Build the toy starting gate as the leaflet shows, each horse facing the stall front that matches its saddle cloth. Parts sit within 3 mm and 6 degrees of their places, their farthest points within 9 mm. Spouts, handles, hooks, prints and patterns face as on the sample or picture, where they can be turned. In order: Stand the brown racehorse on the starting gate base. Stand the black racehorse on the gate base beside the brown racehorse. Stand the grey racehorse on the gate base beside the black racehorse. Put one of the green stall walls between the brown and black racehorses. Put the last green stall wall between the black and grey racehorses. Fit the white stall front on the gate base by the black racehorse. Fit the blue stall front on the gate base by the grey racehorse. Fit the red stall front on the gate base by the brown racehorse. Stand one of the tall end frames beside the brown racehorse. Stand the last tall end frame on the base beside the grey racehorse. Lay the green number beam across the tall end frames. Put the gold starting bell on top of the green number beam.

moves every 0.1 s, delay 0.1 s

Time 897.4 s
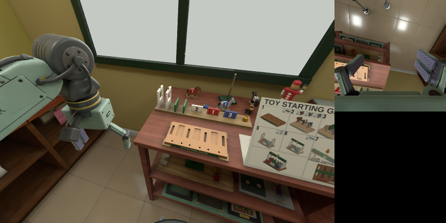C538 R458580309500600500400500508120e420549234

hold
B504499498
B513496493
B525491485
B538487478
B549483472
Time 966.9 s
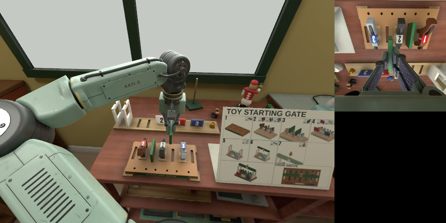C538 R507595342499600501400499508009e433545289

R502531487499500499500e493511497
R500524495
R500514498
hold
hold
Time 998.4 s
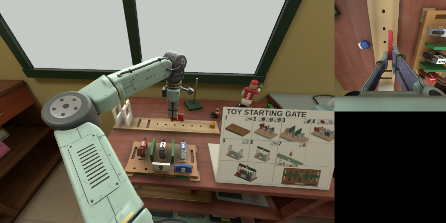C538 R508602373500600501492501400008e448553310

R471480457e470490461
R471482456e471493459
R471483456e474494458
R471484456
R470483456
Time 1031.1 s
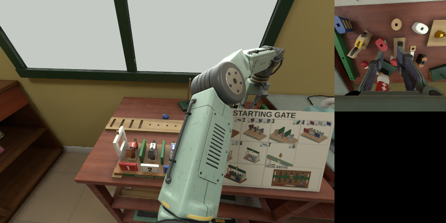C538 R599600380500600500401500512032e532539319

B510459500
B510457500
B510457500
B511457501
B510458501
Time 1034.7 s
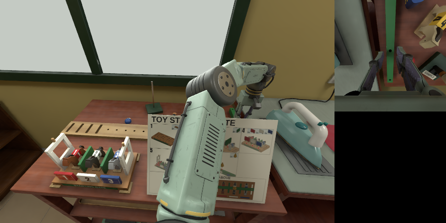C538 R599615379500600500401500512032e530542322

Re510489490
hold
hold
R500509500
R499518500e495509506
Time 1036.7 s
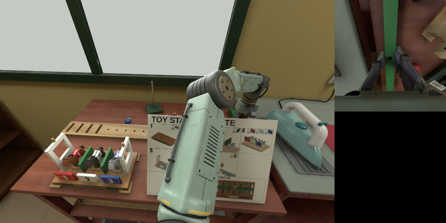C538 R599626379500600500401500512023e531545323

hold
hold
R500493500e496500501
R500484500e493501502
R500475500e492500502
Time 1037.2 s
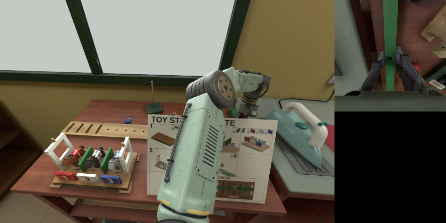C538 R599625379500600500401500512022e530545323

R500468499500500500500e492499502
R501461498e493498501
R500459498e495498500
R500467498e498500500
R499477499e499501501
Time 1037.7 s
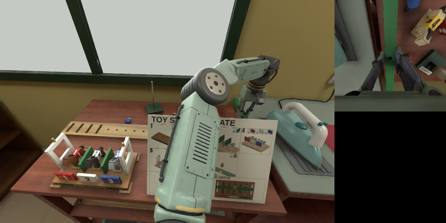C538 R599606379500600500401500512022e526545324

R500489499e499502501
R500496500
hold
hold
R500492499
R501481497e500500499
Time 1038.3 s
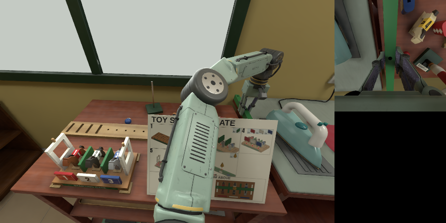C538 R598602378500600500401500512022e526545325

R501468495e501499499
R499461493e502495497
R499457490e503487492
R499461487
R499469488
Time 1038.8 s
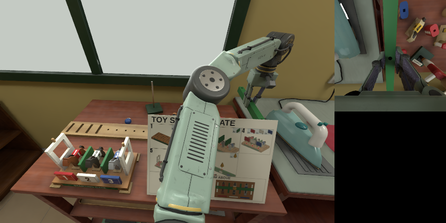C538 R598586375500600500401500512022e526542323

R499480490
R500491495
R500497498
hold
hold
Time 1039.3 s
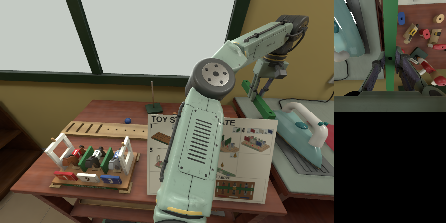C538 R598576371500600500401500512022e527538321

R496493500500501500500
R489486500500503500500
R475482500500506500500e477494502
R461484500500509500500e462497507
R450487501500512500500e451500508
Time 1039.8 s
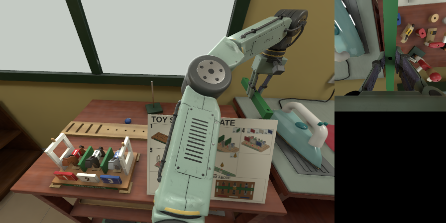C538 R593572371500600500401500517022e522536321

R445491501499514500500e448498503
R445494500499514500500
R444495499499514501500
R443497498499514501500e451498493
R444498498499514500500e452499490
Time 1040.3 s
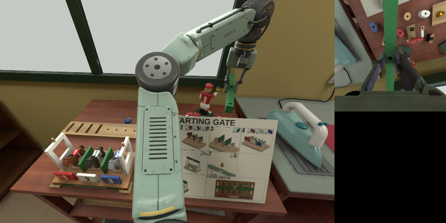C538 R569567372501600501407500537022e495535322

R443499497500514500500e452501488
R444500496499514501500e456504487
R444501496499514501500e457505485
R444501495499514500500e458507484
R444501493500514500500e459508482
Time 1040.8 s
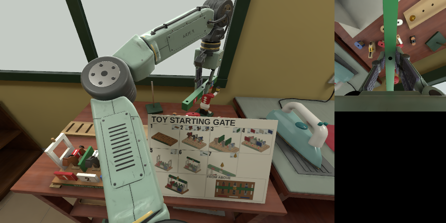C538 R536567370500600500421500562022e470536315

R444501491500514501500e461509480
R444502490499514501500e462508477
R446502489499513500500e465504473
R446502486499513500500e466506471
R446502484500514501500e467510472
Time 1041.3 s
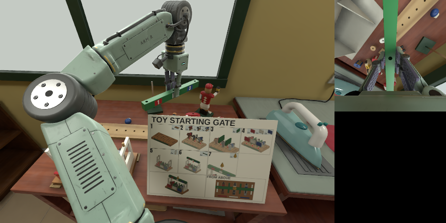C538 R509568366500600500437500578022e449540304

R448503483500514501500e469513472
R447504481500514500500e470512469
R448504478499514500500e474503462
R449503476499514501500e476502460
R450504474500514501500e478503459
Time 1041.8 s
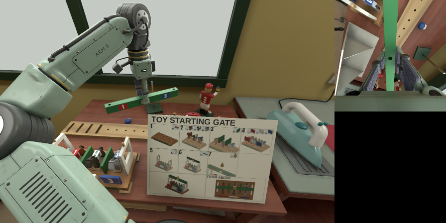C538 R481569357501600501459500591022e432545287

R452505472500514500500e481500455
R453506470499514500500e484499453
R456506468499513501500e486504456
R457508466500513501500e489503453
R459510466500513500500e492504453
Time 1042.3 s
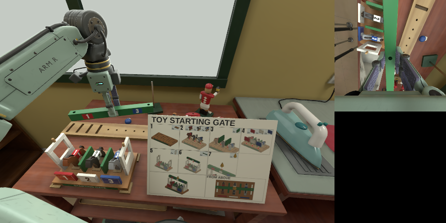C538 R453573341500600500486500599022e422547263

R464511467499512500500e496501455
R470513471499511500500e498502462
R479515478499508500500e497507472
R487516486500505500500e496512483
R494510494
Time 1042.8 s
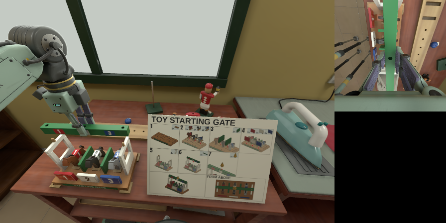C538 R436579325501600500506500600022e419549242

R498503498
R500500500
hold
hold
R501502500
R501504500
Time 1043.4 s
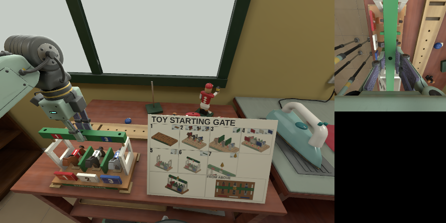C538 R434582324500600500508500600022e419551240

R501505500
R500505500
R500506500e501497498
R500506500e503493496
R501505500e504491496
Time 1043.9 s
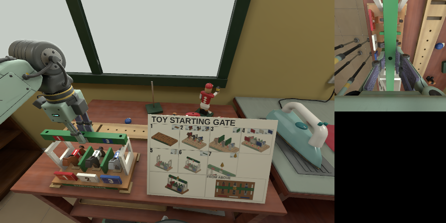C538 R434585324500600500508500600022e418552239

R500505500e503493496
R500506500e501497498
R500507500
R500508500
R500508500
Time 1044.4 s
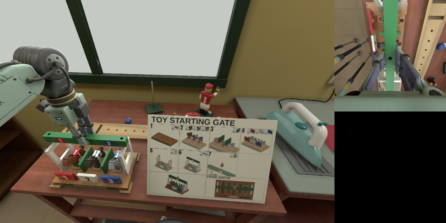C538 R435587324500600500508500600022e419549238

R500508500
R500508500
R500508500
R500508500
hold
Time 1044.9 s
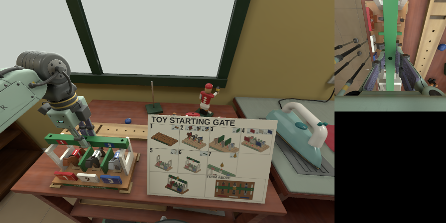C538 R435590324500600500508500600022e419551238

hold
R500505500
R500502500499500500513
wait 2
R500500500
hold
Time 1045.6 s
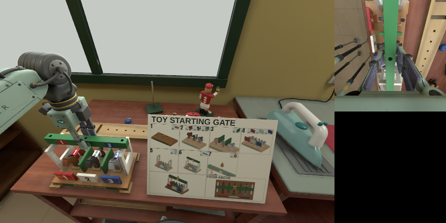C538 R435590324500600499508501600036e419551238

hold
R500498501
R501488501e503492501
R503476502500500500489e506484504
R510466506e506483511
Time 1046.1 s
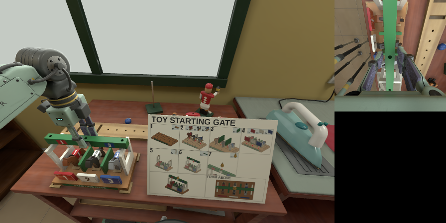C538 R435587324500600499508501600036e419550238

R519464512e504487521
R529477519e502495531
R537492525500500500500
R543507529
R544516529e503504539
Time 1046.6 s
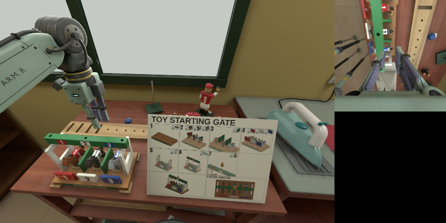C538 R446575331500600500508500600024e421544250

R545522529e504506540
R544523529e506506540
R544523529e508509542
R544523528e511509542
R544523529e514506541
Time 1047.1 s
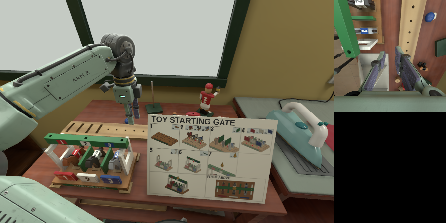C538 R472586348500600499508501600024e425546272

R543523529e517504540
R543526529e519506540
R540528526e519509536
R535531523e517512532
R528532518e513513525
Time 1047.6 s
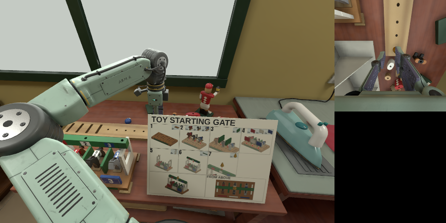C538 R494600362500600499508501600024e434549293

R517529511e507512515
R508524506e502511508
R503514502
hold
hold
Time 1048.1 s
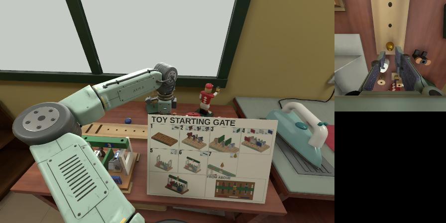C538 R501612366500600499508501600024e439555302

R499500500
hold
hold
R500504500
R500509500
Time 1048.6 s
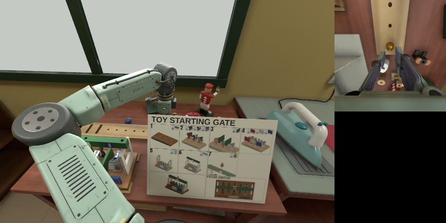C538 R501612367500600500508500600024e438555302

R499513500
R499513500
R499509500
R500506500
hold
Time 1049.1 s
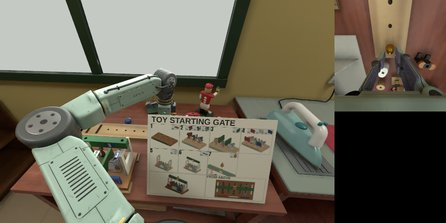C538 R501617366500600499508501600024e438558302

hold
hold
R500500500501500500484
hold
hold
hold
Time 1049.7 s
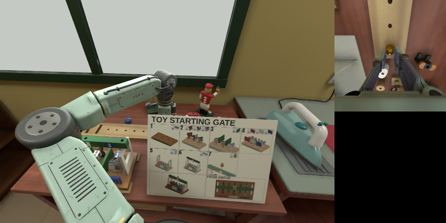C538 R501618366500600500508500600017e437559302

hold
R500500500500500500497
hold
hold
R500491500e502493499
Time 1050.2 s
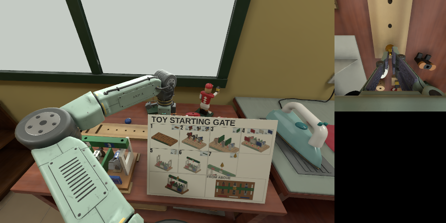C538 R501618366500600500508500600007e437559302

R499481499e502488497
R494469496e500484493
R488463492e496484487
R477461485e489484477
R468463478e484486469
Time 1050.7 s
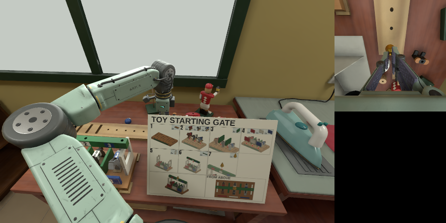C538 R499609365500600500508500600007e437553298

R462465475e482487464
R460467473e483490462
R459470472e484493462
R458472472e486494462
R459473472e488495463
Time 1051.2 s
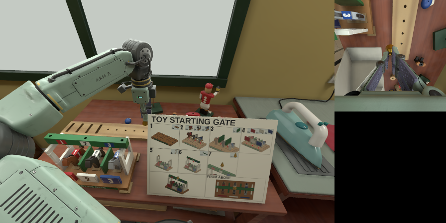C538 R479588352500600501508499600007e428547280

R458474472e490496464
R457474471e491498464
R457476471e493499466
R456478471e494501467
R456480471e497496465
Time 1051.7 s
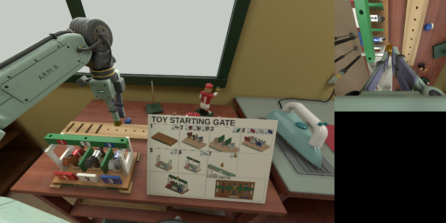C538 R457575337500600501508499600007e422546260

R459486472e499496466
R466493477e501495470
R475504484e500500478
R484511490e499503486
R494510496
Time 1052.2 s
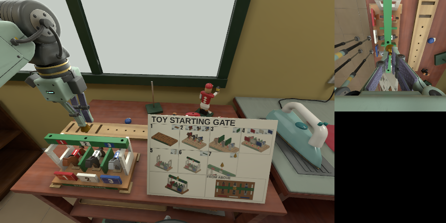C538 R438569325500600501508499600007e421545243

hold
R500500500
hold
hold
hold
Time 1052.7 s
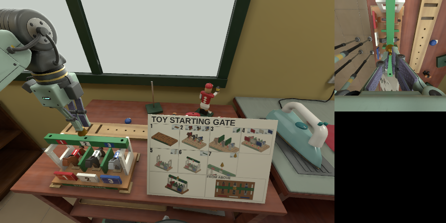C538 R436571323500600500508500600007e420546242

R500501500
R500503500
R500505501
R499506501
R499506500
R499506500
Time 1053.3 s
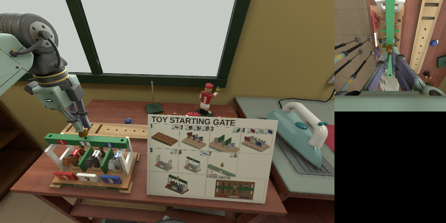C538 R436573324500600500508500600007e420547242

R500505500
R500505500
R500505500
R500506500
R500506500
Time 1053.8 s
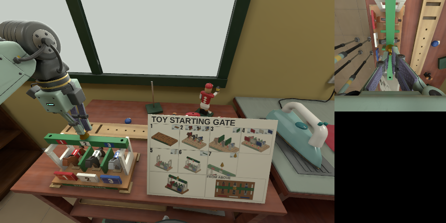C538 R436576324500600500508500600007e419549241

R500506500
R500506500
R500507500
R500507501e500500499
R500501501
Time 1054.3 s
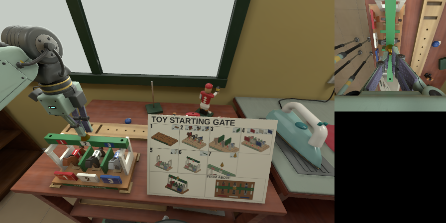C538 R436578324500600501508499600007e419550241

hold
hold
R500501500
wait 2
R500501500500500500513
hold
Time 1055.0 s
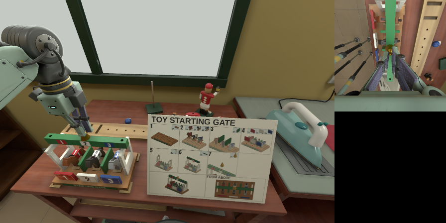C538 R436578324500600500508500600007e419549241

hold
hold
hold
R500493500
R500482500e506485502
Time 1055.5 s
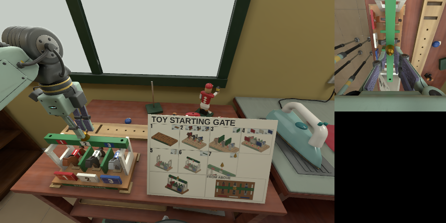C538 R436578324500600500508500600020e419549241

R500471500
R500465500e504490511
R500467500e502495514
R500480500e502496509
R500492500e502496503
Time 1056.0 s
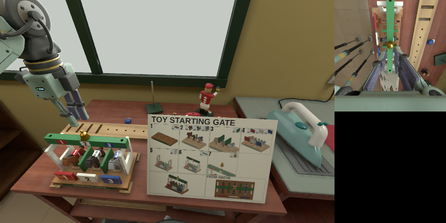C538 R436564324500600501508499600020e421544244

hold
hold
hold
hold
hold
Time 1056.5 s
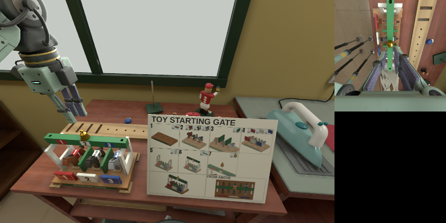C538 R436562324500600500508500600020e422543245

hold
hold
hold
hold
hold
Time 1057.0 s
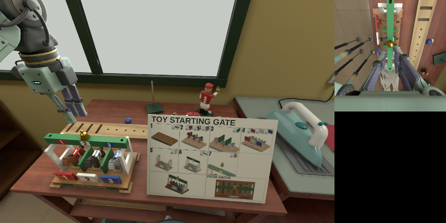C538 R436562324500600500508500600020e422543245

done
